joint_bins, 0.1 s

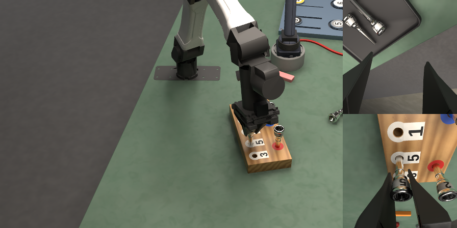R joints 30 18 93 54 92 7, 385 -113 76, 25 10 -96, -38 92 -1, 24. L joints -13 -7 116 52 77 15, 341 315 106, 36 -15 -92, -39 88 -29, 75. Camera 1418 -136 1068, -73 -12 -67, -10 99 -7

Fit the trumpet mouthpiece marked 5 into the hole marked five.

128 128 130 126 128 128 48 128 128 128 128 128 128 255
